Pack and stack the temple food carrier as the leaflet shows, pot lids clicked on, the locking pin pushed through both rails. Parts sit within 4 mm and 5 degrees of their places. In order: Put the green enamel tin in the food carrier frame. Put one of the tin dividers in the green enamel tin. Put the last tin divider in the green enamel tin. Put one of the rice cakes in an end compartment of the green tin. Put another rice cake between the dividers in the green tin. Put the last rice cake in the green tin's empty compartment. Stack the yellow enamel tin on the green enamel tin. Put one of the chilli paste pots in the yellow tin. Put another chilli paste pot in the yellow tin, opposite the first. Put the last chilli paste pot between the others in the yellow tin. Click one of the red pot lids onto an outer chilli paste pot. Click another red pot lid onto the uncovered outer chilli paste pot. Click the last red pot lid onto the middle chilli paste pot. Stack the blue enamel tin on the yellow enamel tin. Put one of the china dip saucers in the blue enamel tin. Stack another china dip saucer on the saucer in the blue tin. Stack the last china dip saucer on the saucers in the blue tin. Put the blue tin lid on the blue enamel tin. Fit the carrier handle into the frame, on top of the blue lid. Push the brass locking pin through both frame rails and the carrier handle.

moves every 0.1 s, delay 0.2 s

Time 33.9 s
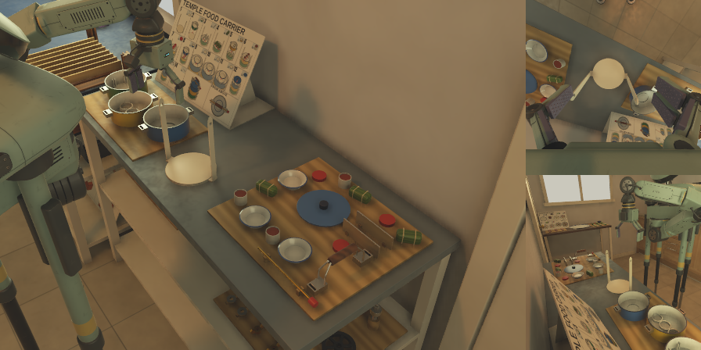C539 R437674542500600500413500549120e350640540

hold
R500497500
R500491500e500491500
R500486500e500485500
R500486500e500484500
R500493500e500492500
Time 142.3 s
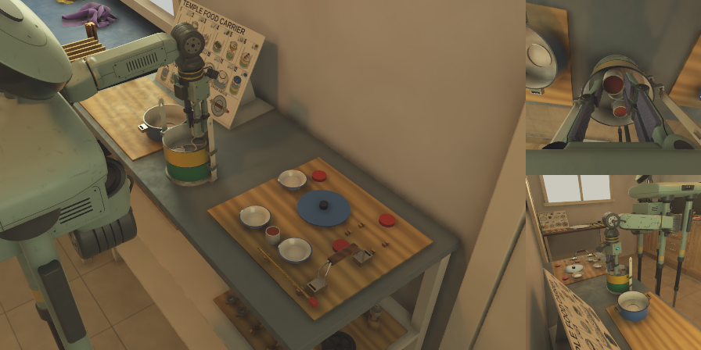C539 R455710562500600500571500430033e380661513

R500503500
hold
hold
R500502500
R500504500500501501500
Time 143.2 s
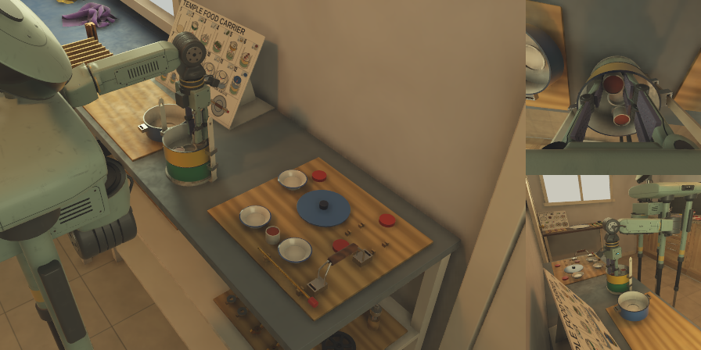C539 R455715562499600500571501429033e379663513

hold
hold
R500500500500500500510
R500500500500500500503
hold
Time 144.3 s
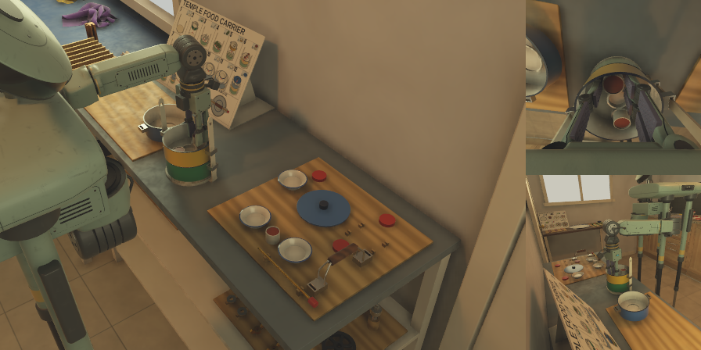C539 R455716562499600500571500429036e379663513

R500471499
R501464498500501500500
R503456496500502500500e507482499
R507452490500505500500
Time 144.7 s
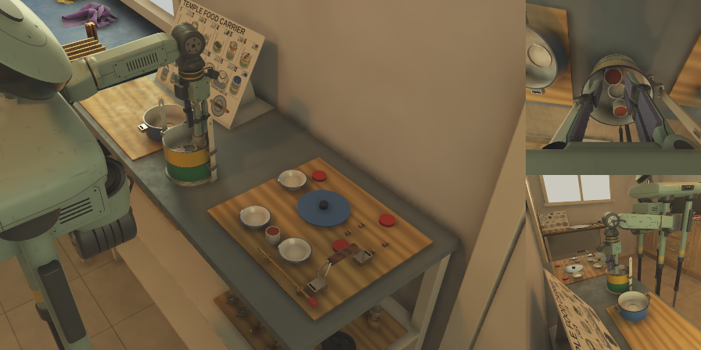C539 R455704562499600500571500429036e381656513

R511454483500508500503
R517461474500512500500
R522472466499516500500
R526484460499519500500
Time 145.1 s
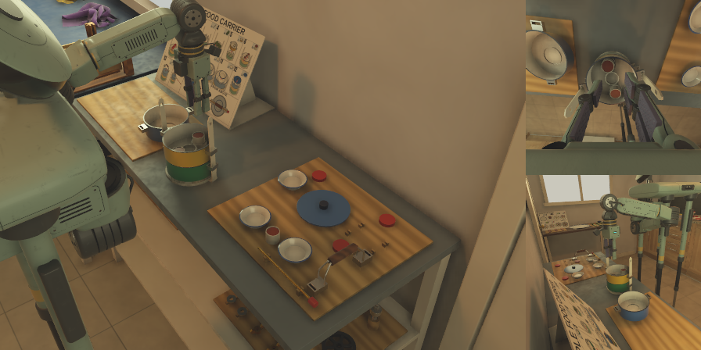C539 R458685557500600501564500423039e384648512

R528495457500520500500
R528505457500520500500
R529511456499521500503
R527516458499520500500
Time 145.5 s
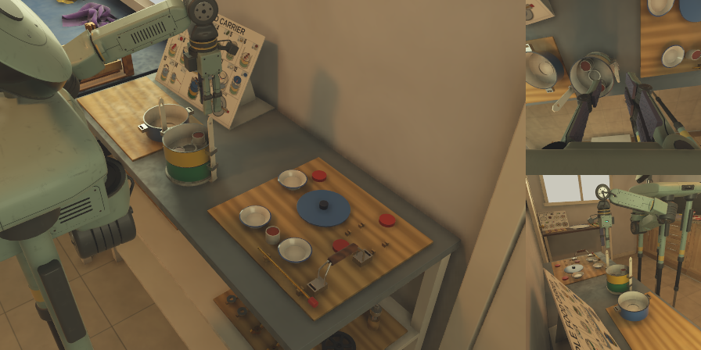C539 R469679540500600501541501409039e388646513

R526519459499519499504
R526521460499519499500
R526522461499519500506
R526524460499519500500
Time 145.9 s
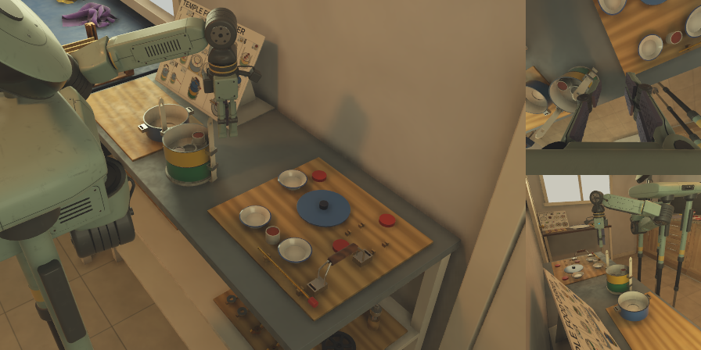C539 R481686522500600500513500401039e395649517

R526525460499519500500
R526526461500519500500
R525526462500518499500
R524529463499517499500
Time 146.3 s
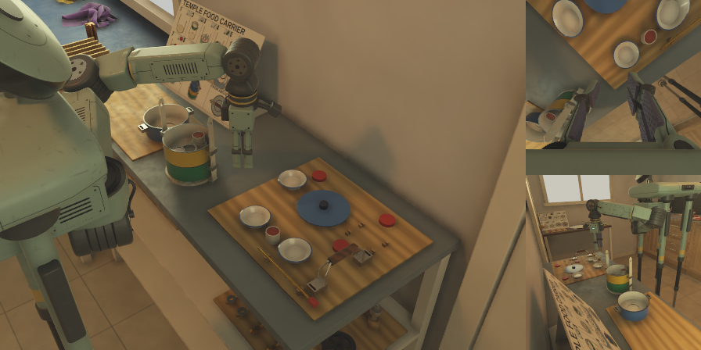C539 R492696506499600500485500401045e407653521

R522531465499516499503
R520534469500515500500
R517537473500513500500
R511533482499508499500
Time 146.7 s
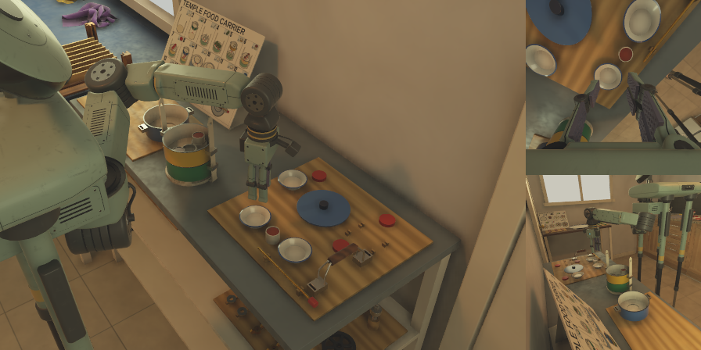C539 R502709490500600500461500408046e420658524

R506525491499504499500
R502513497
hold
hold
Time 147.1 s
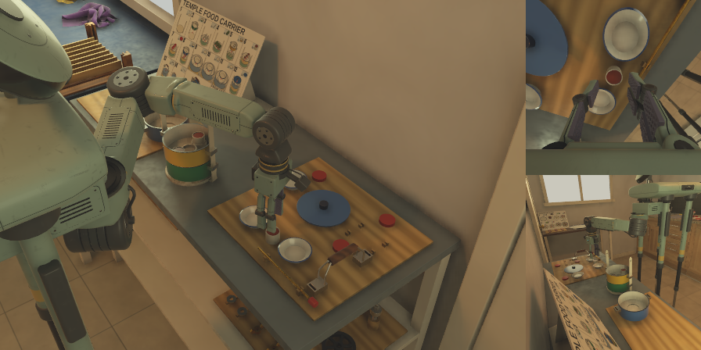C539 R506721484500600500451500413048e426663525

hold
R499510501
R499519501500501500500
R499521500
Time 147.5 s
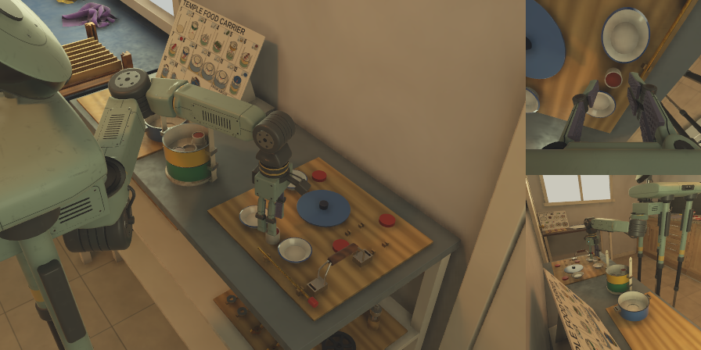C539 R506722484500600500451500413048e426663526

R500516500
R500509500
Re499505501
hold
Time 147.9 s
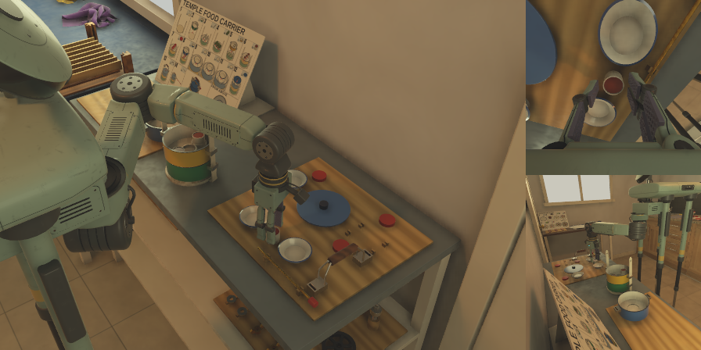C539 R506730484500600500450500413048e426667526

R500500500501500500482
hold
hold
hold
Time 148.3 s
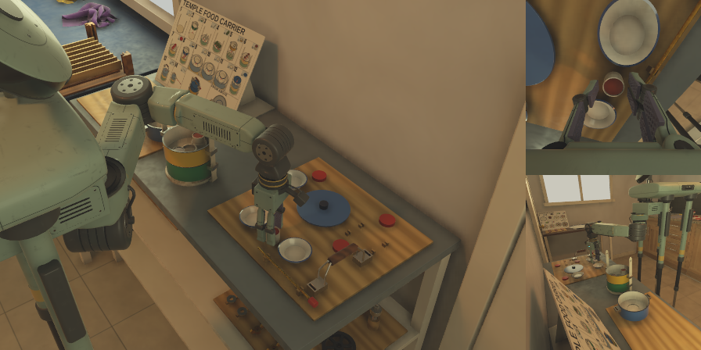C539 R506730484500600500450500413046e426667526

hold
hold
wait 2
R500491500
R500482501
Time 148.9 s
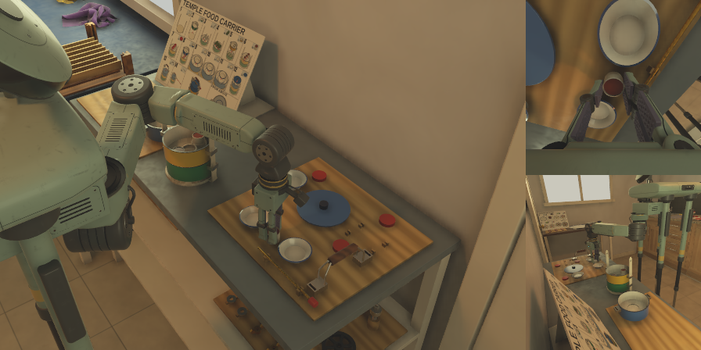C539 R506730484500600500450500413033e426667526

R498473502500498500500
R496467505499497500500
R491461512499493500500
R485458520500489500500
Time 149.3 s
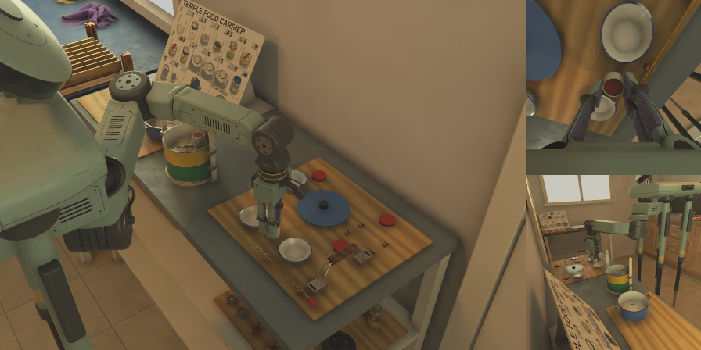C539 R506721484500600500452500412033e424662525

R479459527500486500500
R476462530500484501500
R474467532500482501500
R473469535500481501500
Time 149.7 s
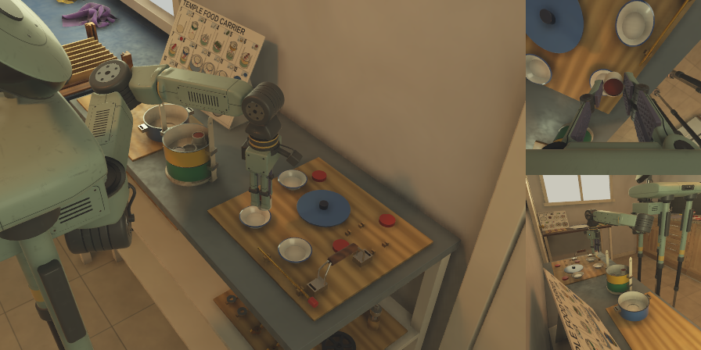C539 R499704493501600500467500406033e412655523

R471471537500480500500
R471474537500480500500
R471476537500479501500
R471477537500479501500
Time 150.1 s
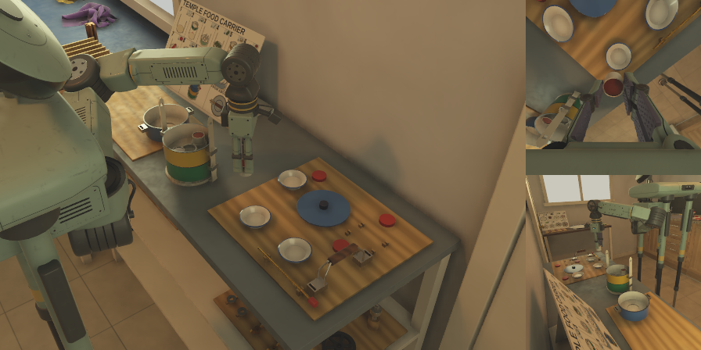C539 R487691508501600500495500400033e397650518

R470477538500479501500
R469478539501479500500
R469479541501478500500
R469481541500478501500
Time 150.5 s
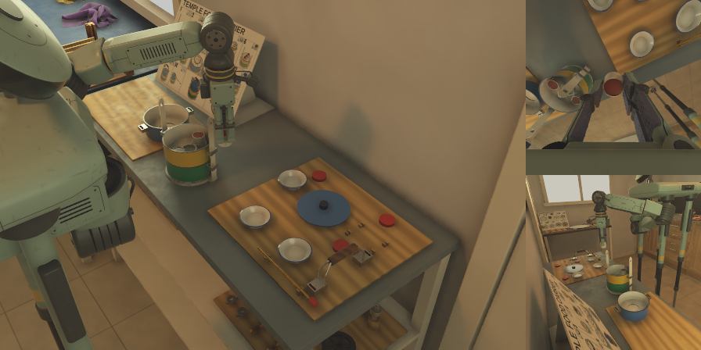C539 R474681524500600499525499403033e387646512

R469484540500478501500
R468487541501477501500
R468494541501478500500
R471502537501480500500
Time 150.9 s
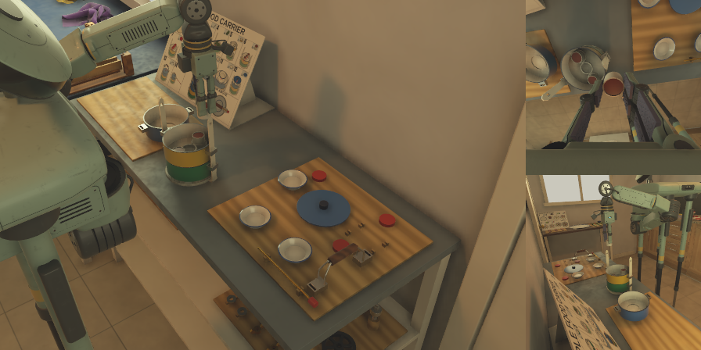C539 R461674541500600499555499416033e381643508

R479512527500485500500
R489518514500492501500
R497514505
hold
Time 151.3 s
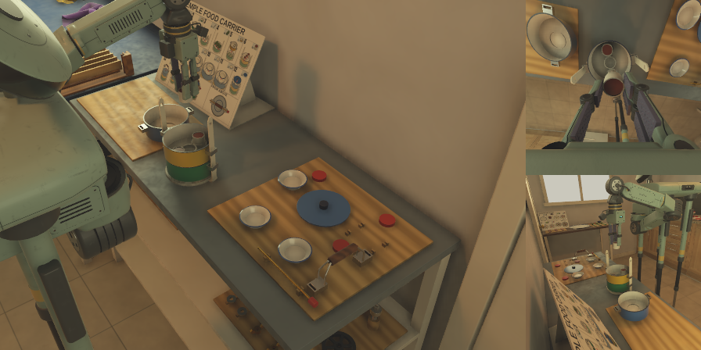C539 R450676554501600499574499433033e378645507

R500500499501500500500
R500500500
R500502500
R501511499
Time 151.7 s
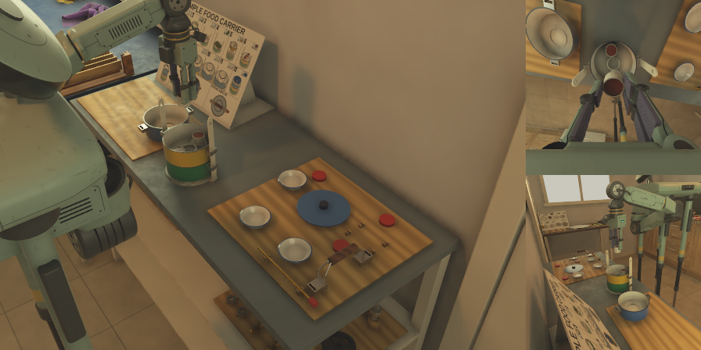C539 R449678554500600500575500434033e378645507

R500522499
R499533500
R500540500
R500545500e491526503
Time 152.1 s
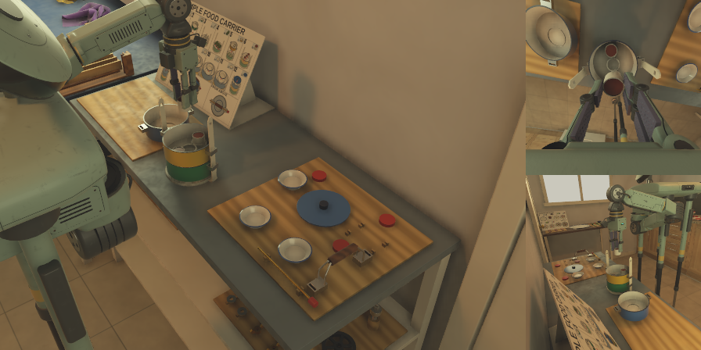C539 R450684554500600500575500434033e376649507

R500544499
R500538500
R500531500
R500524500
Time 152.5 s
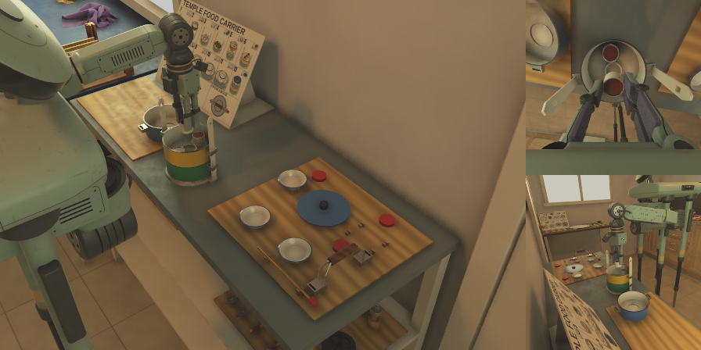C539 R449703554500600500575500434033e373659508

R500518500
R500510500501500500500
hold
hold
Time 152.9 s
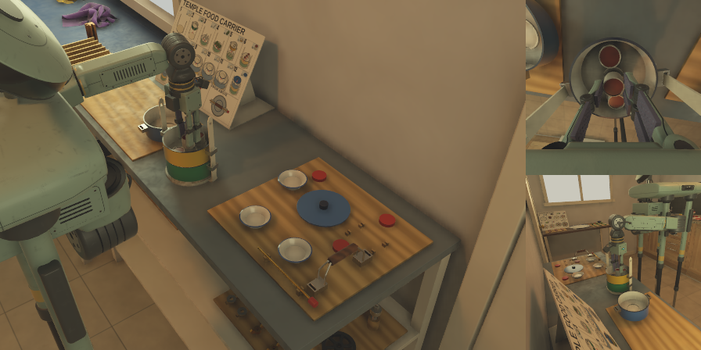C539 R449712554500600500575500434033e372662509

hold
R499501500499501500500
R499503500
R500507500
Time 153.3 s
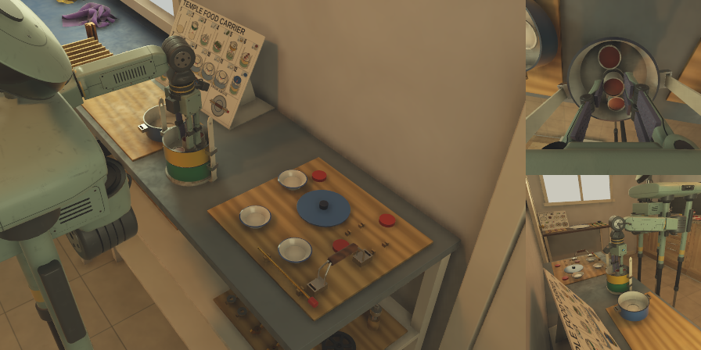C539 R449713554500600500574500433033e372662509

R500509500
R500507500
hold
hold
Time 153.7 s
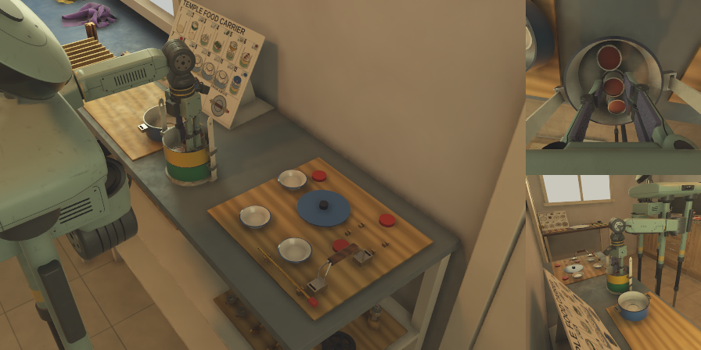C539 R449716554500600500574500433033e372664509

R500500500500500500504
hold
hold
hold
hold
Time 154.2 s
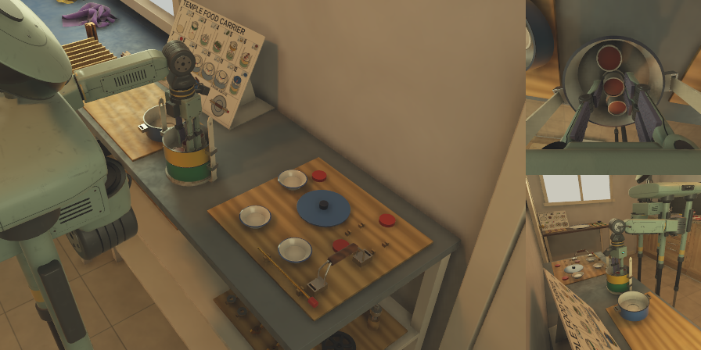C539 R449716554500600500574500433037e372664509

hold
R500490500
R500480500
R500473500
R501471500
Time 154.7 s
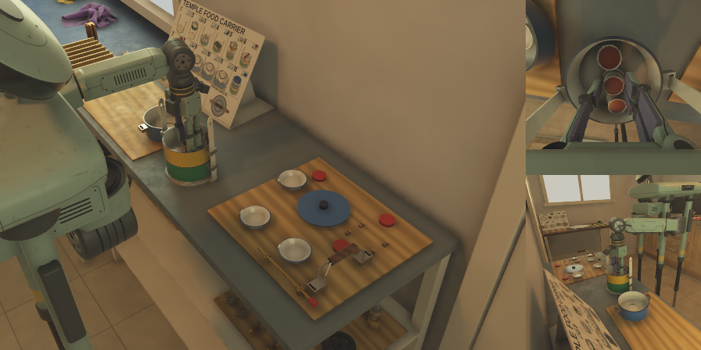C539 R449712554500600500574500433037e372662508

R503463500
R506457499
R513453498
R522455497500500500503
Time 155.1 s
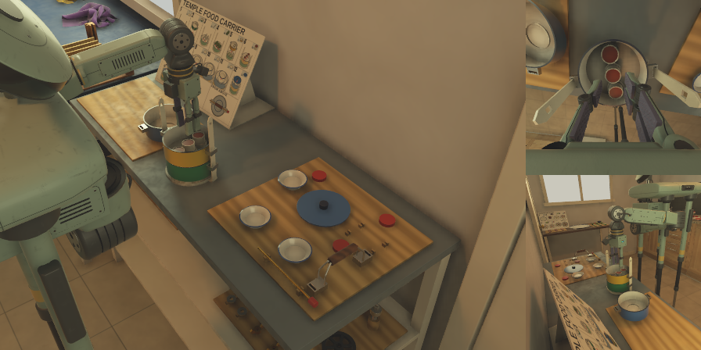C539 R451697554500600500574500433037e375654508

R534466495
R543480493500501500504
R549496492
R551509493
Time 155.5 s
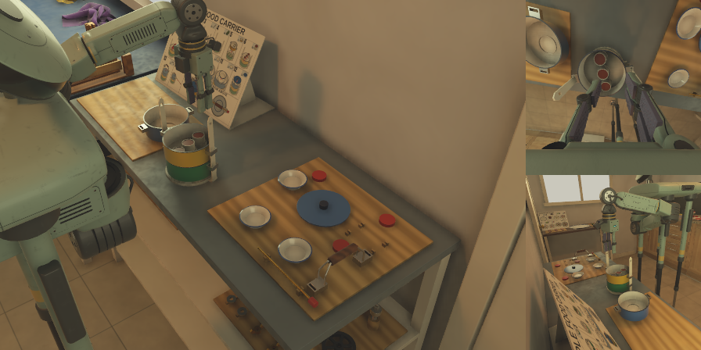C539 R464682552500600500574500432042e386646512

R549518493
R549523493500501500504
R546526493
R545528493
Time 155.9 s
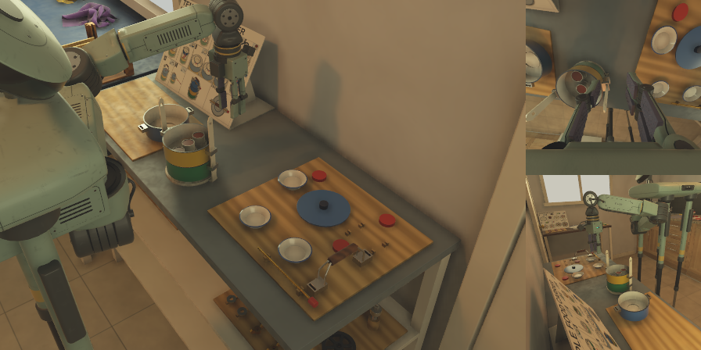C539 R485688549500600500573500432045e402646518

R545529493
R545529493501501499504
R545530494
R544530494
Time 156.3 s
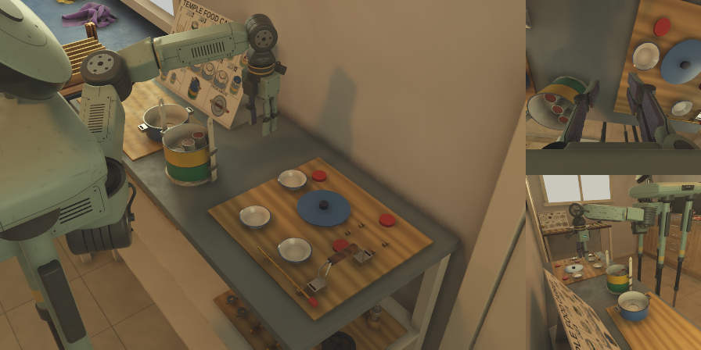C539 R504699547499600500573500431049e418651522

R545530493
R544529493500501499503
R544529493
R540527494
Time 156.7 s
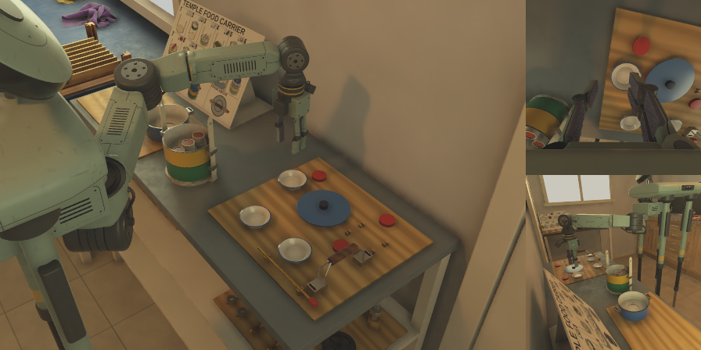C539 R523712544500600500572500431053e435657524

R533522495
R523515497
R512508499
hold
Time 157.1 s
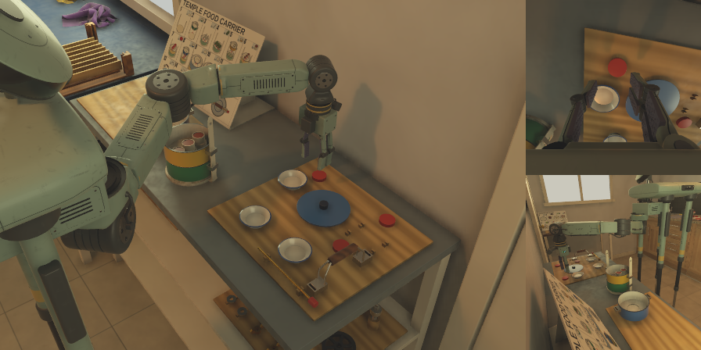C539 R537721542500600500572500430053e449662522

hold
hold
R500508501
R500517502500501500500
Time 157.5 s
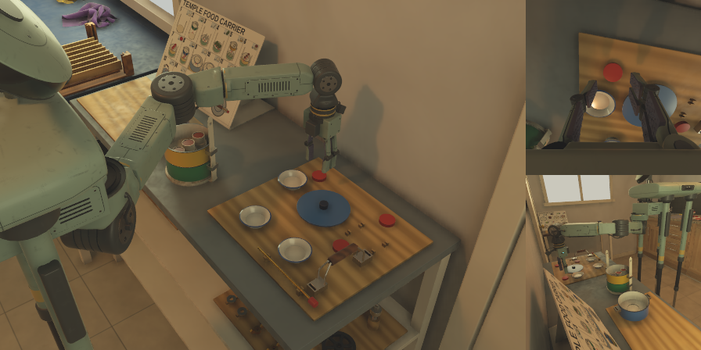C539 R538722542500600500572500430053e449663522

R500524501
R500523500
R500519500
R500514500
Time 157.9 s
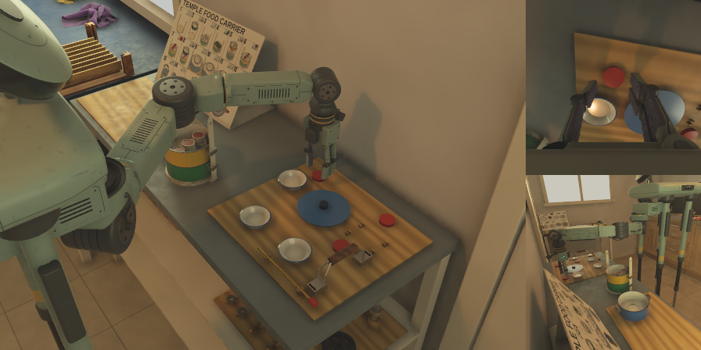C539 R538730542500600500571500430053e449667522

R500507500
hold
hold
R500500500500500500472
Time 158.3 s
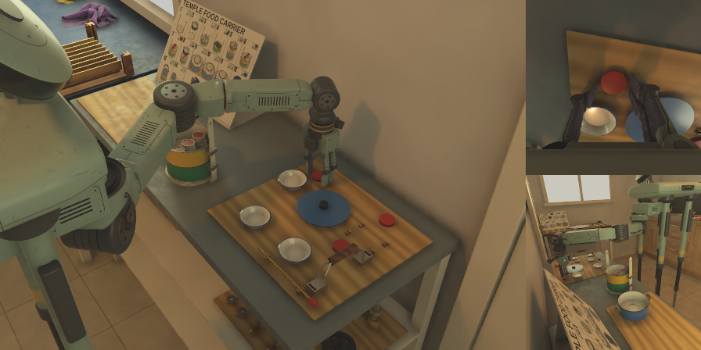C539 R538734542500600500571500430053e449669523

hold
hold
hold
hold
hold
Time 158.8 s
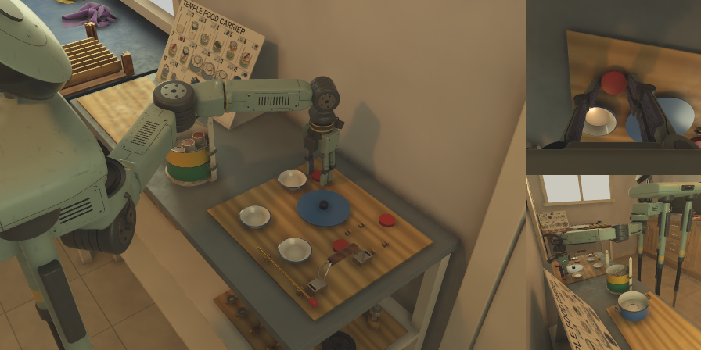C539 R538734542500600500571500430040e449669523

hold
hold
hold
hold
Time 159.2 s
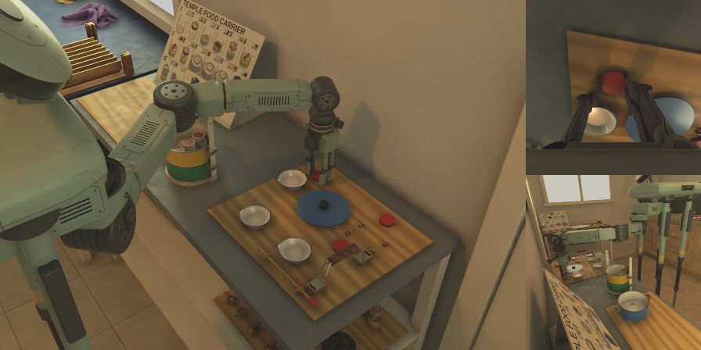C539 R538734542500600500571500430039e449669523

R500491500
R500482500
R496474501
R489471503
R478467506
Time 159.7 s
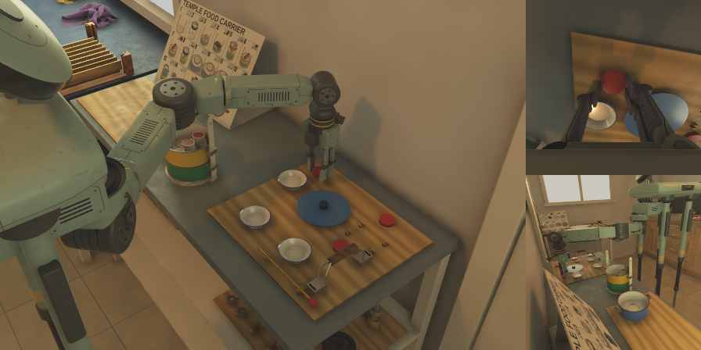C539 R537728542500600500571500430039e449666522

R468467508e471487505
R460468510500499500500e463487505
R456472511
R455474511
